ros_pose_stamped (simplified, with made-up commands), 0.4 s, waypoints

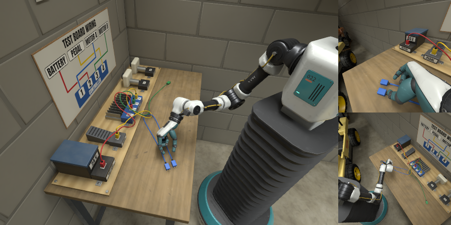R 501 -225 59, 13 62 -77, 98 -21 0, 20, tips 15 23 124, 15 71 126, 6 43 74, -10 40 66, -21 39 59. Base. Camera 791 203 782, -40 -61 -68, -87 50 6
pose: {position: {x: 0.5013, y: -0.2247, z: 0.0594}, orientation: {x: -0.731, y: -0.592, z: -0.262, w: 0.214}}
gripper: {position: 0.0196}
thumb: {thumb_x: 0.0154, thumb_y: 0.0226, thumb_z: 0.1242}
index: {index_x: 0.0149, index_y: 0.0713, index_z: 0.1255}
middle: {middle_x: 0.0058, middle_y: 0.0430, middle_z: 0.0736}
ring: {ring_x: -0.0099, ring_y: 0.0402, ring_z: 0.0662}
little: {little_x: -0.0215, little_y: 0.0388, little_z: 0.0593}
base: {forward: 0.0000, left: 0.0000, turn_left: 0.000}

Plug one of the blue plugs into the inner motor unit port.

pose: {position: {x: 0.5044, y: -0.2214, z: 0.0539}, orientation: {x: -0.731, y: -0.593, z: -0.262, w: 0.213}}
gripper: {position: 0.0193}
thumb: {thumb_x: 0.0150, thumb_y: 0.0221, thumb_z: 0.1243}
index: {index_x: 0.0148, index_y: 0.0705, index_z: 0.1255}
middle: {middle_x: 0.0062, middle_y: 0.0433, middle_z: 0.0733}
ring: {ring_x: -0.0101, ring_y: 0.0401, ring_z: 0.0655}
little: {little_x: -0.0209, little_y: 0.0389, little_z: 0.0596}
